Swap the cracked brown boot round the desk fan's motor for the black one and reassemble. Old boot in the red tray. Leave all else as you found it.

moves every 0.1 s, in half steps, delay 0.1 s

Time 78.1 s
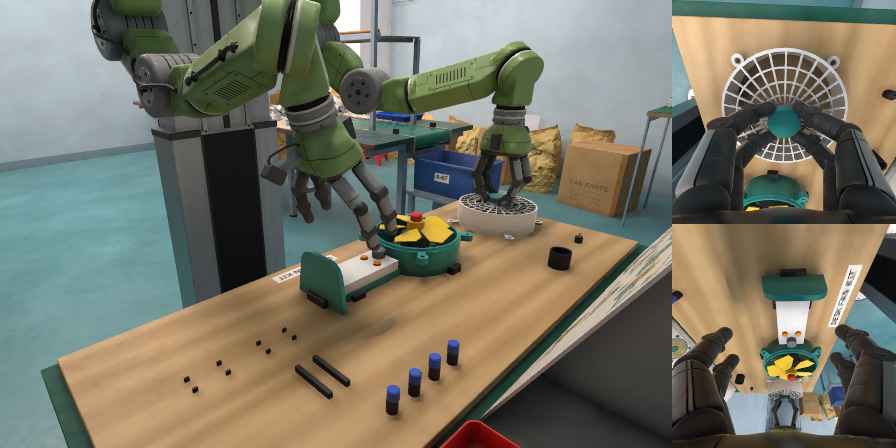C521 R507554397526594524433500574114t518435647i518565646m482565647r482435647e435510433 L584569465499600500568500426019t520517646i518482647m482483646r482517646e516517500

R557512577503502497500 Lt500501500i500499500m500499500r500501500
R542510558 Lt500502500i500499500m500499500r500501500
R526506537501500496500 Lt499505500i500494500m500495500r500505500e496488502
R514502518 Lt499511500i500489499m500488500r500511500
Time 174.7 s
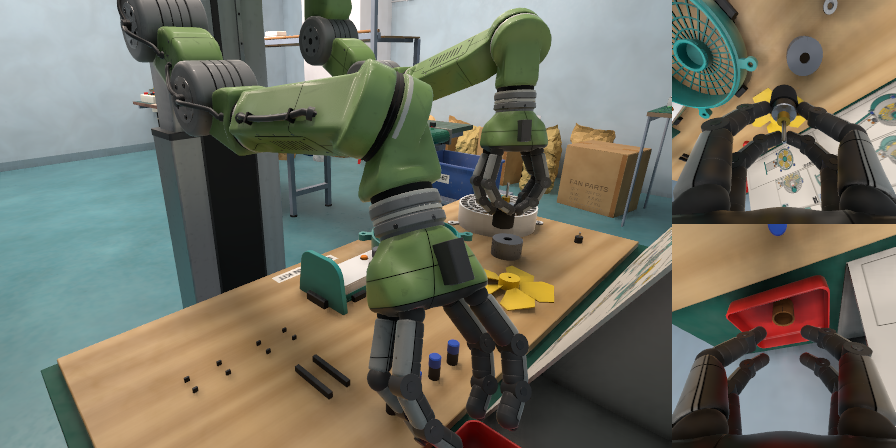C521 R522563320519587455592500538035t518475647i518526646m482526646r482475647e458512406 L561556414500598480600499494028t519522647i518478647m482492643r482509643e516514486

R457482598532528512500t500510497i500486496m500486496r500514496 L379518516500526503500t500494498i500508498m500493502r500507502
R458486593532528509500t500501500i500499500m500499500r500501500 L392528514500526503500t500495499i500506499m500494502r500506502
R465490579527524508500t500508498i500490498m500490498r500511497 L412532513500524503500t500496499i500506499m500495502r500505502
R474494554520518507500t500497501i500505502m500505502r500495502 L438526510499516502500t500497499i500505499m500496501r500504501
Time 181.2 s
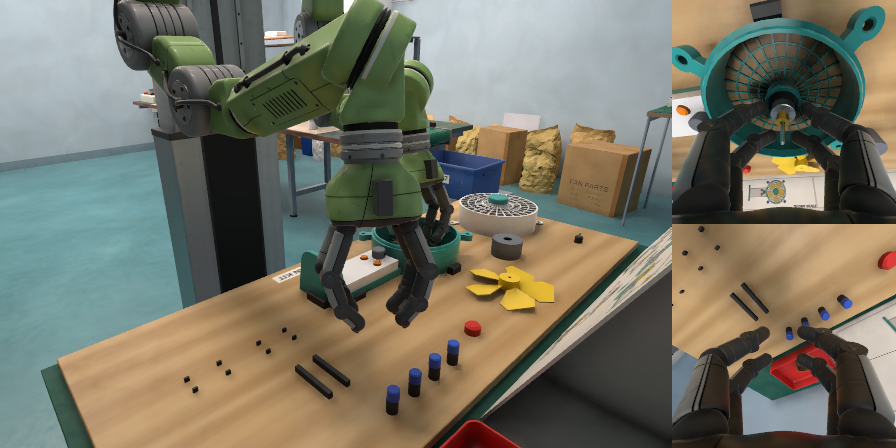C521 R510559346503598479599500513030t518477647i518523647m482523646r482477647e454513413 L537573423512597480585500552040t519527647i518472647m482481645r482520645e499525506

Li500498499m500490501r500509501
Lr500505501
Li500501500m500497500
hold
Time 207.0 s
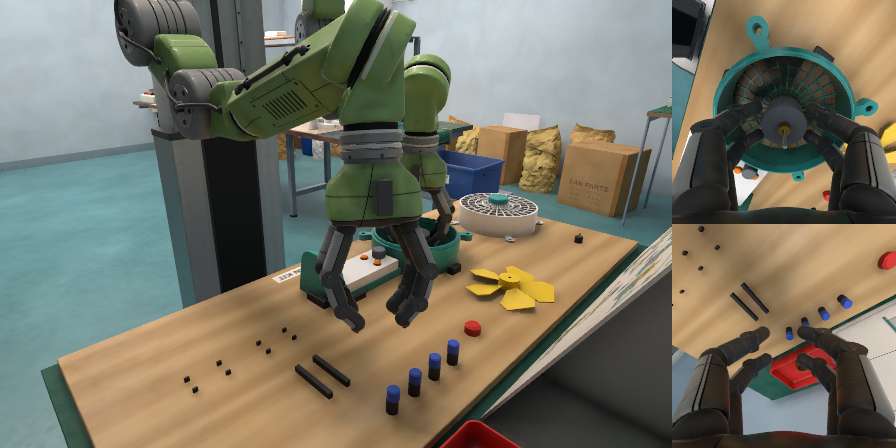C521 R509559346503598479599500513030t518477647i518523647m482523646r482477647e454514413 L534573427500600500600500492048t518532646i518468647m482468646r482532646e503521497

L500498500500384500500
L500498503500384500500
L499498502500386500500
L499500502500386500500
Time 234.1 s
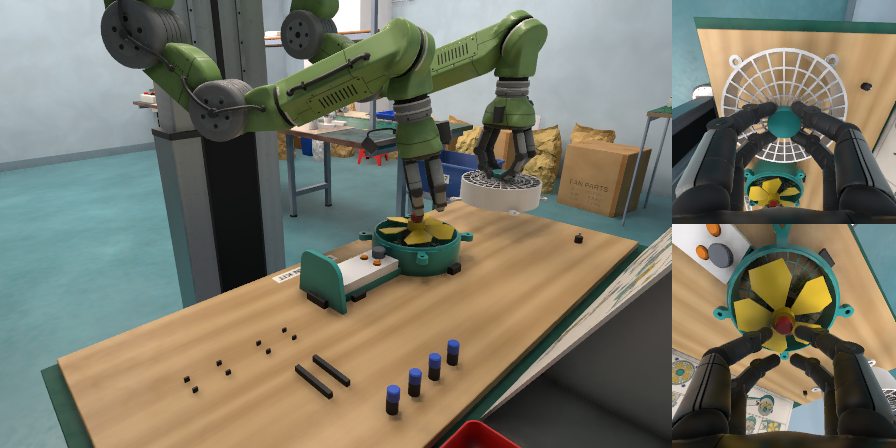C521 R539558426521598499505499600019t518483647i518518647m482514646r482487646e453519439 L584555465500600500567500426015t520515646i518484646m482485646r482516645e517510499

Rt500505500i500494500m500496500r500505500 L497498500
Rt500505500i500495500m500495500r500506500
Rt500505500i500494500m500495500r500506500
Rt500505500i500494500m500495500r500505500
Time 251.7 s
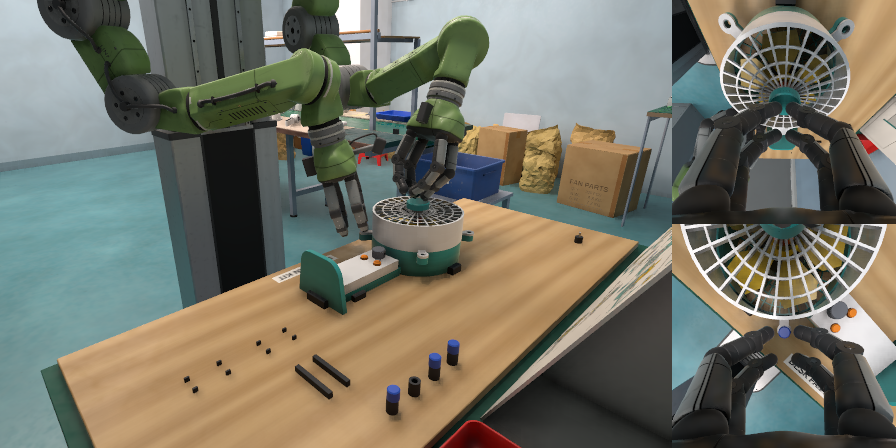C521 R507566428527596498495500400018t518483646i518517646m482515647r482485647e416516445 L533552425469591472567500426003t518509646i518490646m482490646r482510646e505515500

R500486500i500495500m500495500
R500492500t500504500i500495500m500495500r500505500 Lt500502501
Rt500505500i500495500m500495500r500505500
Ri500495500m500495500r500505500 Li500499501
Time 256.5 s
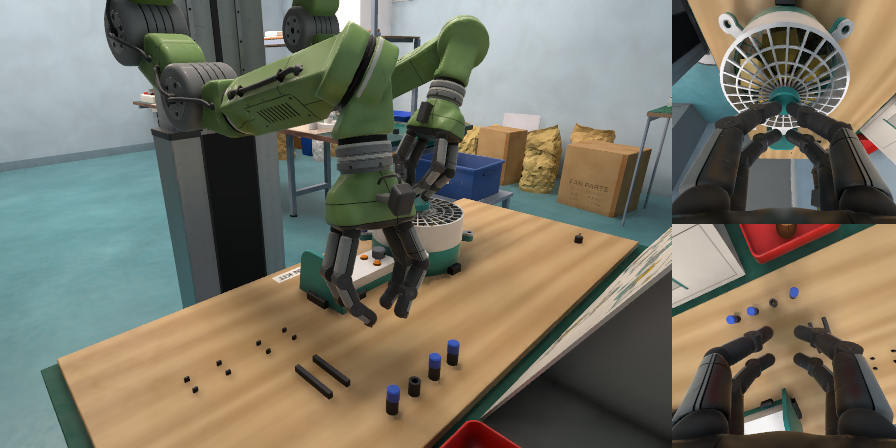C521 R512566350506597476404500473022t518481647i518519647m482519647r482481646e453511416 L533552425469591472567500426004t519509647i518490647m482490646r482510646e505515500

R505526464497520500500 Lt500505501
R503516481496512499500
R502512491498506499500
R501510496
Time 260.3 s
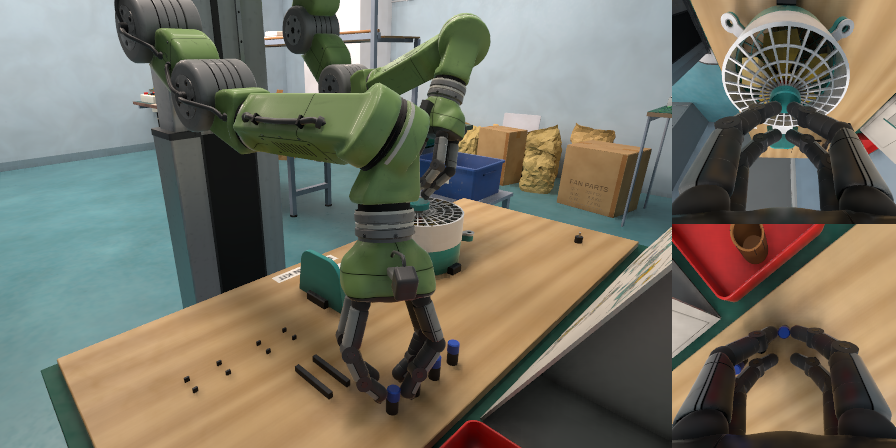C521 R513578341503597475401500488011t518487647i518514647m482514647r482486647e456511412 L533551425469591472567500426005t518510647i518489647m482490646r482510646e505515500

Rt500500499i500500499m500495500r500505500
Rt500499499m500495500r500505500
Ri500499499m500495500r500505500
Rt500501500m500499500r500501500
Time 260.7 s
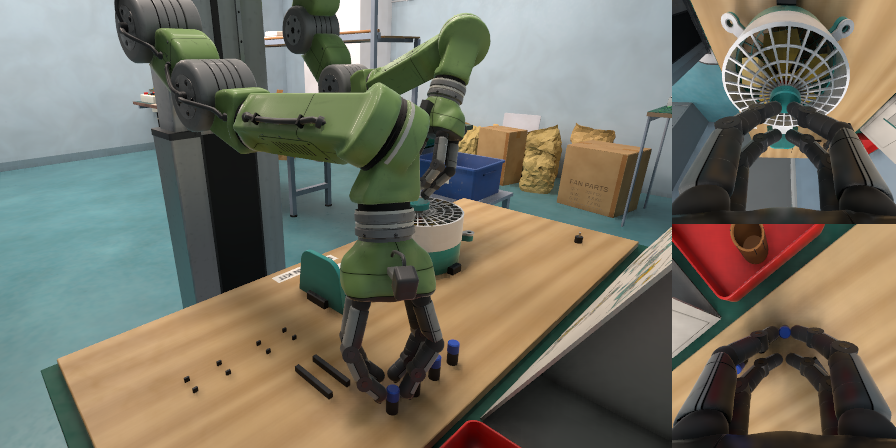C521 R513578342503597475401500488012t518487647i518515647m482508647r482492647e456511412 L533551425469591472567500426005t518510647i518489647m482490646r482510646e505515500

Rt500511496i500485494m500487493r500513493
Rt500522489i500470484m500473482r500527482
Rt500528483i500461475m500464473r500536473
Rr500535475
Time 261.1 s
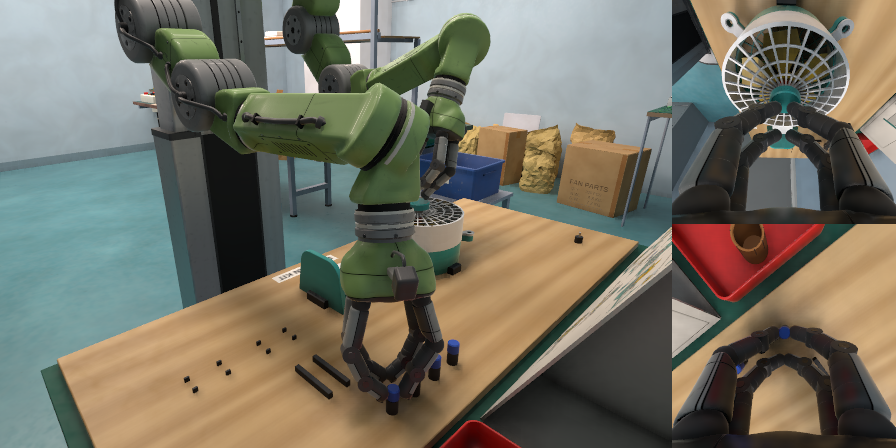C521 R513578341503597475401500488007t518490646i518513646m482505645r482495645e456511412 L533551425469591472567500426005t518510647i518489647m482490646r482510646e505515500

hold
Rt500526485
hold
hold
R499492502
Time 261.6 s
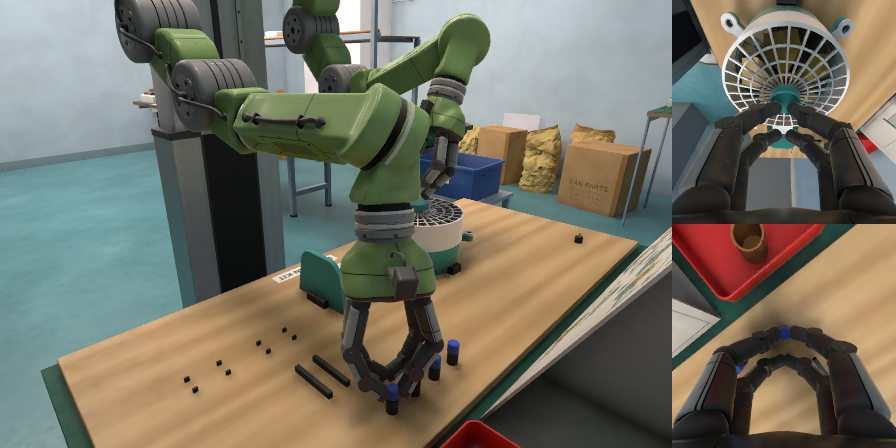C521 R513578341503597475401500488006t518490645i518513646m482505645r482495645e456511412 L533551425469591472567500426005t518510647i518489647m482490646r482510646e505515500

R499484502
R502470507500512500500
R507456514500526500500
R514446520499548502500
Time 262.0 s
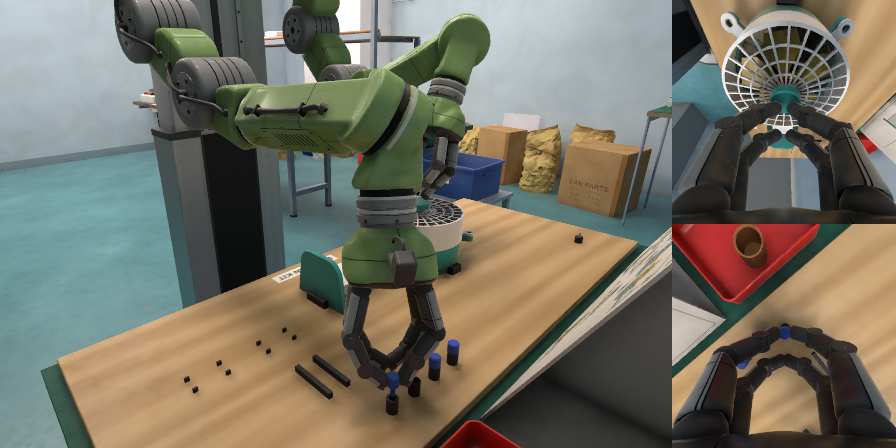C521 R514571343501597474400501497006t518490645i518513646m482505645r482495645e457510412 L533551425469591472567500426005t518510647i518489647m482490646r482510646e505515500

R522440530500570503500
R528444538500584500500
R531456543500590500500
R533474550502592501500
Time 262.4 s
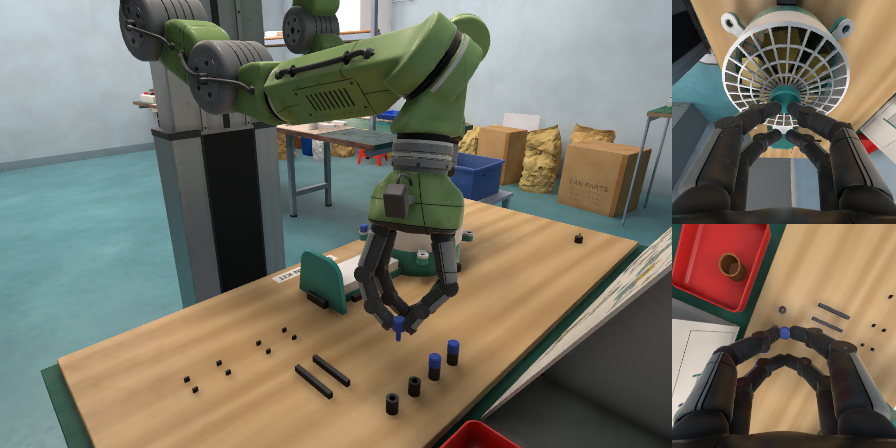C521 R519560350487597478416501554006t518490645i518513646m482505645r482495645e466503411 L533551425469591472567500426005t518510647i518489647m482490646r482510646e505515500

R534488559502592501500
R529494560500592500500
R528496559500592500500
R525498559500592500500
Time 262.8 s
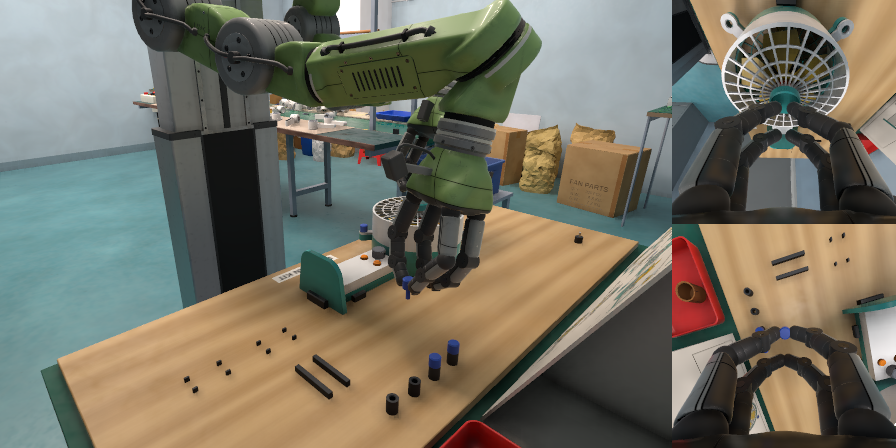C521 R526559363475597492471501596006t518490645i518513646m482505645r482495645e476497410 L533551425469591472567500426005t518510647i518489647m482490646r482510646e505515500

R522498560501592498500
R519498560501590498500
R517498560501590498500
R512500559500592500500
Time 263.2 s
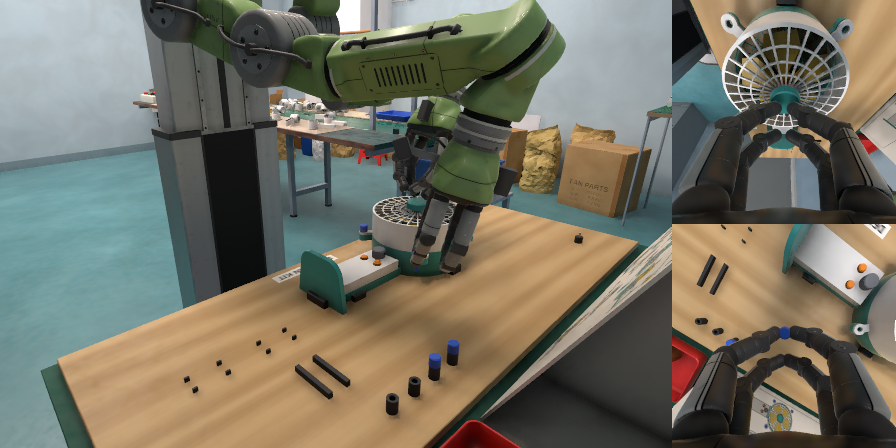C521 R531559377476597509539501592006t518490645i518513646m482505645r482495645e479497411 L533551425469591472567500426005t518510647i518489647m482490646r482510646e505515500

R509500559501592498500
R503504554501590498500
R500512548503590500500
R498516538503586500500
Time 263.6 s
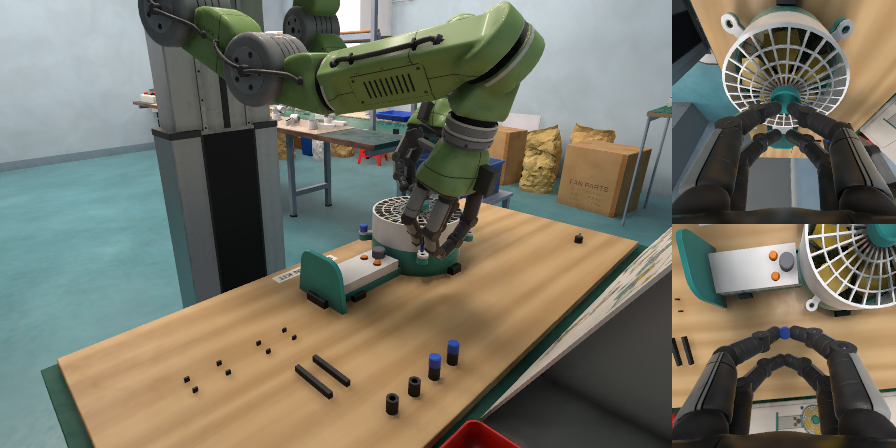C521 R533560389488597522589500546006t518490645i518513646m482505645r482495645e474505414 L533551425469591472567500426005t518510647i518489647m482490646r482510646e505515500

R495518530500576500500
R493514520500556500500
R494508513501536498500
R498504509501522498500
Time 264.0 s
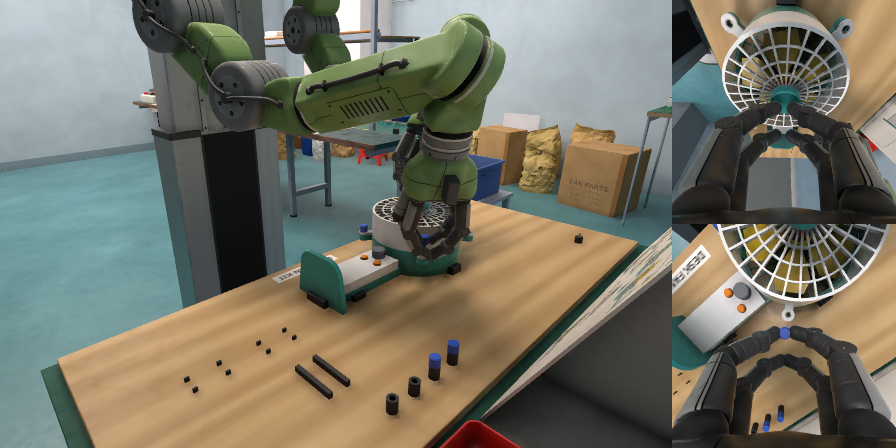C521 R532563394499597526600500503006t518490645i518513646m482505645r482495645e467513418 L533551425469591472567500426005t518510647i518489647m482490646r482510646e505515500

R498504506500512500500
R497500503500506500500
R499498502500504500500
R499498502
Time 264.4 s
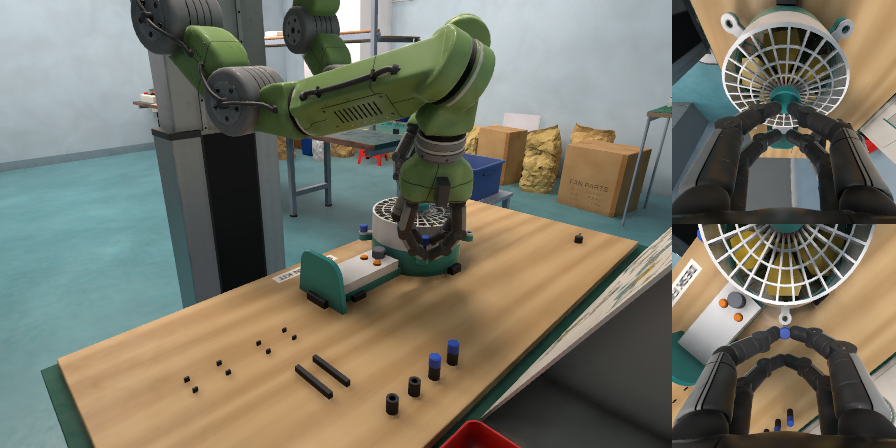C521 R533564395501597526600500496006t518490645i518513646m482505645r482495645e466514418 L533551425469591472567500426005t518510647i518489647m482490646r482510646e505515500

hold
hold
R497500500500502500500
hold
hold
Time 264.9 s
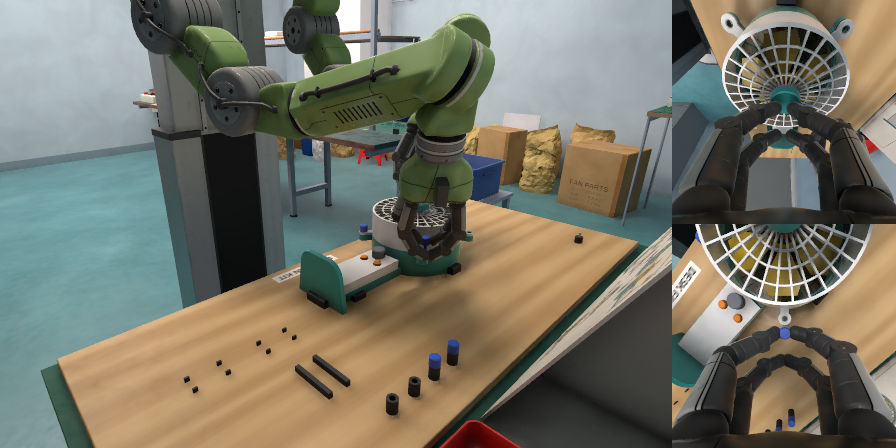C521 R532564395501597526600500495006t518490645i518513646m482505645r482495645e466514418 L533551425469591472567500426005t518510647i518489647m482490646r482510646e505515500

R499498502
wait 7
R498500506
R498502511
R498504517
R497506519
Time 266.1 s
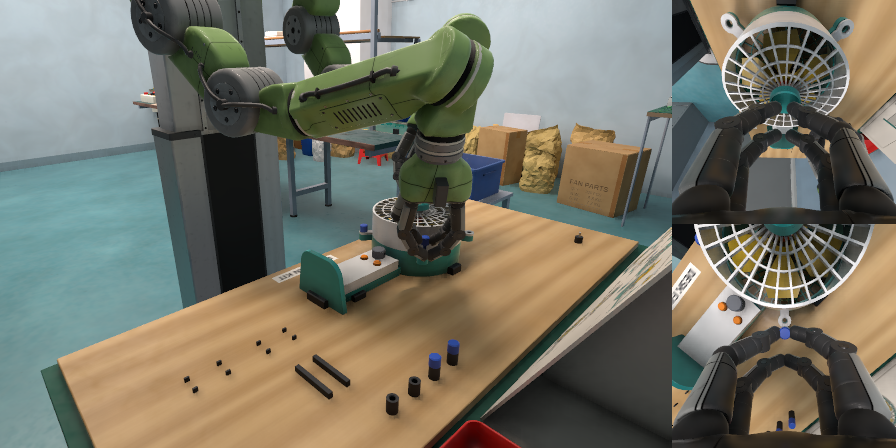C521 R533565396501597526600500495006t518490645i518513646m482505645r482495645e466515419 L533551425469591472567500426005t518510647i518489647m482490646r482510646e505515500

R498508514
R499510507
R499510502
R497510500
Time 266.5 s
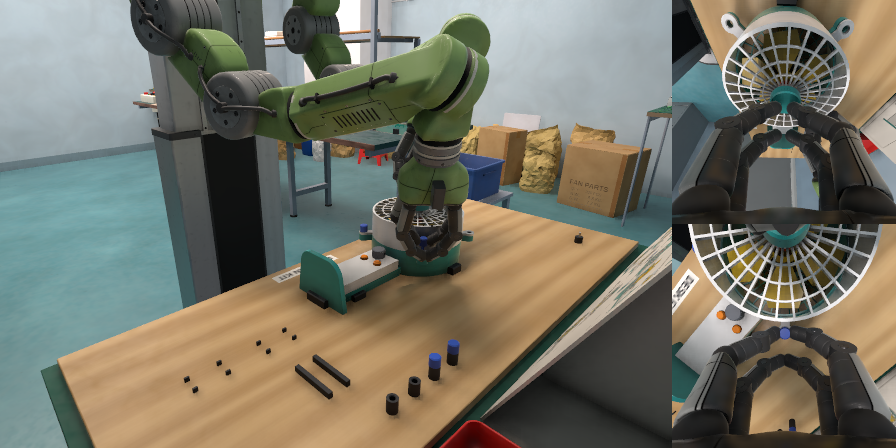C521 R533567399501597526600500495006t518490645i518513646m482505645r482495645e465515420 L533551425469591472567500426005t518510647i518489647m482490646r482510646e505515500

R497512500
R497514503
R496514502
R496512502t500519490i500469483m500473483r500527483
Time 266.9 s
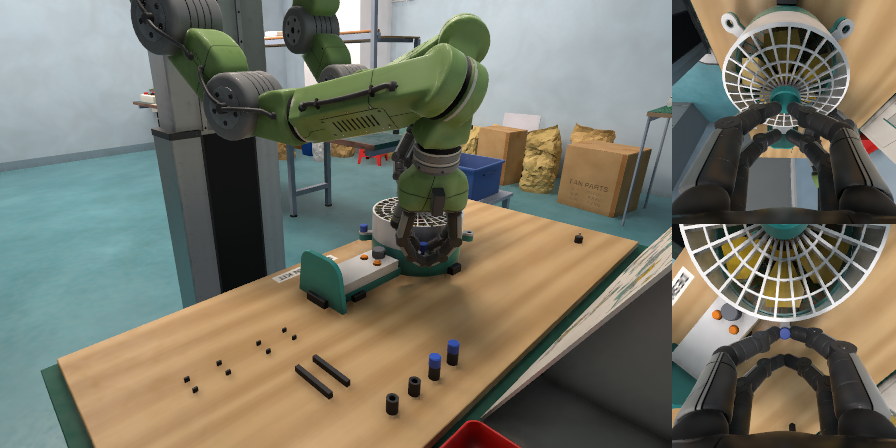C521 R533569399501597526600500495006t518490645i518513645m482505645r482495645e465516420 L533551425469591472567500426005t518510647i518489647m482490646r482510646e505515500

Rt500507497i500489496m500490495r500510495
R496510502t500499500i500500501m500501500r500499500 L498502499
Rt500499500i500501500 L498506499
Rt500499500i500502500m500501500r500499500 L499508502
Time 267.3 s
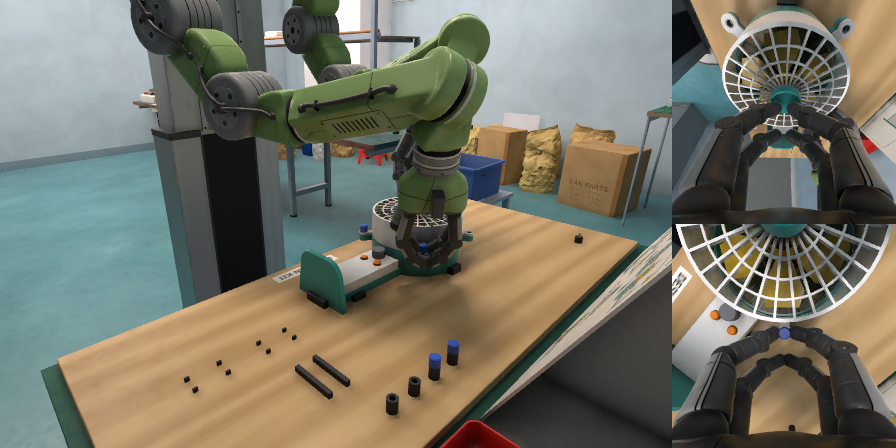C521 R533570399501597526600500495010t518488646i518514646m482506645r482493645e465516420 L533551425469591472567500426005t518510647i518489647m482490646r482510646e505515500

Rt500498500i500502500m500501500r500499500 L499506502
Rt500495500i500505500m500506500r500494500 L497508503
R499494502t500494500i500505500m500509500r500491500
R500486500t500497501i500505500m500509501r500491501
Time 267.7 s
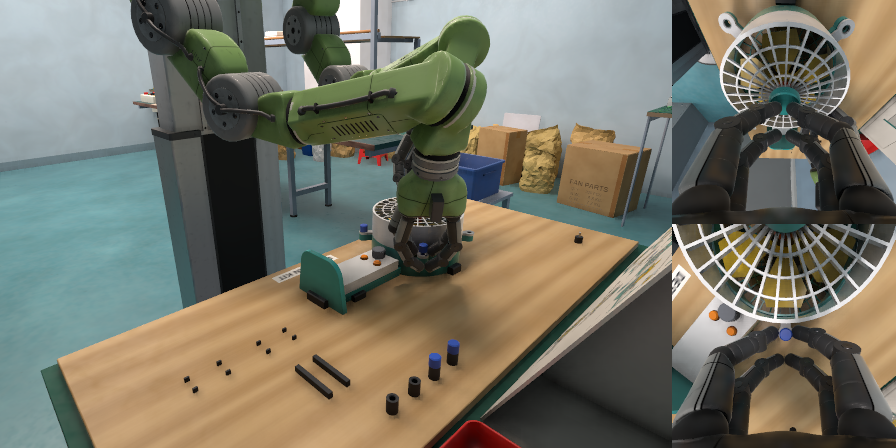C521 R532570399501597526600500495017t518485646i518518646m482510645r482490645e465516421 L533552425469591472567500426004t518510647i518490646m482490646r482510646e505515500

R500478500t500499501i500501500
R500474500t500501500i500498500m500499501r500501501
R501476498t500505500i500496500m500496500r500503500
R502484501i500496500r500504500
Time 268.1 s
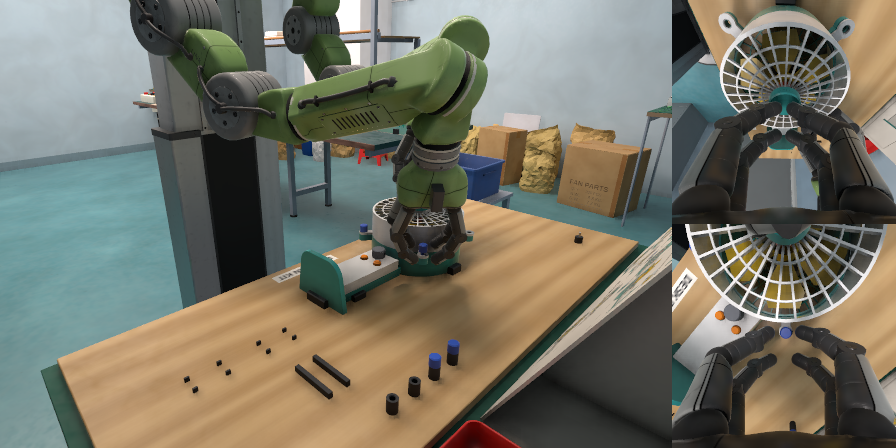C521 R532566399501597526600500495020t518483646i518519646m482516646r482484646e465515420 L533552425469591472567500426004t518510646i518490646m482490646r482510646e505515500

R502490501t500504500i500496500m500495500r500504500
Rt500505500i500496500m500496500r500504500
Ri500496500m500496500r500504500
Rt500504500i500496500m500495500r500504500 Lt501501500
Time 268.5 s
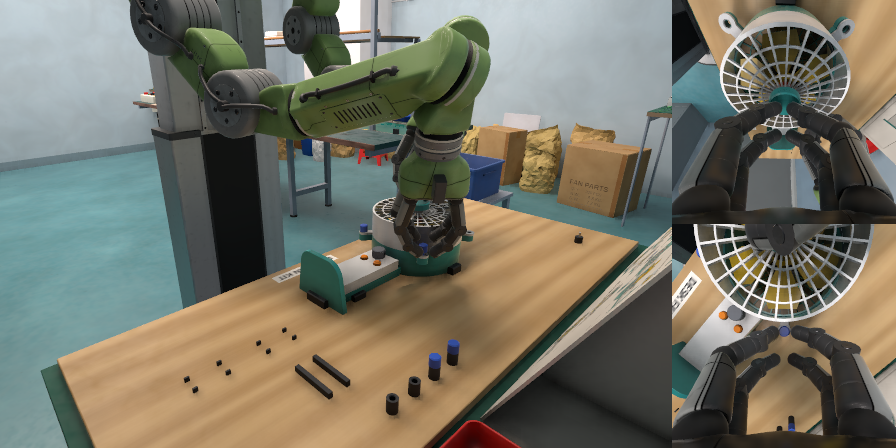C521 R533564399501597526600500495009t518490646i518515646m482510646r482489646e466515420 L533552425469591472567500426004t518510646i518490646m482490646r482510646e505515500

R497502500t500505500i500496500r500504500
R497504500i500496500m500496500r500504500 Li500500501
R500506500t500503500i500496500m500497500r500504500
R500510500i500496500
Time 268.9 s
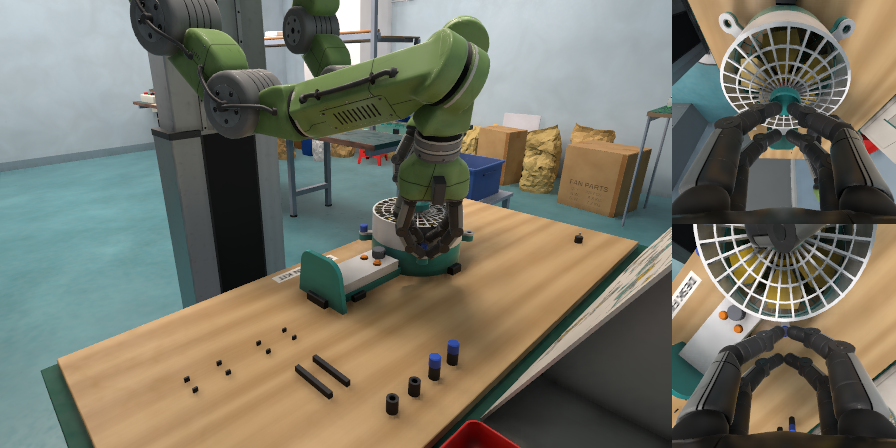C521 R533565399501597526600500495000t518495646i518510646m482507647r482492647e465515420 L533552425469591472567500426004t519510646i518490646m482490646r482510646e505515500

R499512502i500495500 Lt500500501
R497514500i500495500
R497518500t500505498i500492497m500490496r500509496
R497520500t500516491i500477487m500475486r500524486 Li500499501
